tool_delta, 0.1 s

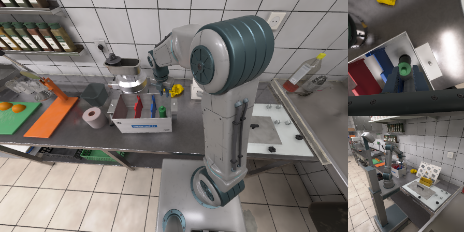R -54 473 493, 4 99 11, 94 0 -35, 26. Base. Head 3 54. Camera 706, 0 81 58, 100 0 0

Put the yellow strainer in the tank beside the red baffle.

R528547503498498514504 B500500500
